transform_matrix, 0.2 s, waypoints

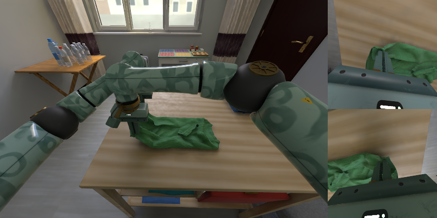R 513 110 91, 0 1 -100, 0 100 1, 5. L 649 106 90, 0 0 -100, 1 -100 0, 4. Base. Head 0 39. Camera 237 0 424, 78 0 -63, 0 -100 0
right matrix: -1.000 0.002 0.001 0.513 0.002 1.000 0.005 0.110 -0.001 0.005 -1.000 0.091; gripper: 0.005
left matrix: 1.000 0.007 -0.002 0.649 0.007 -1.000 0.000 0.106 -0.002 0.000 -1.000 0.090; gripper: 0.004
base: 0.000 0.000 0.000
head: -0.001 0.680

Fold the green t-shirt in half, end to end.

right matrix: -1.000 0.003 -0.004 0.512 0.003 1.000 0.002 0.094 0.004 0.002 -1.000 0.110; gripper: 0.004
left matrix: 1.000 0.007 -0.002 0.649 0.007 -1.000 0.000 0.090 -0.002 0.000 -1.000 0.109
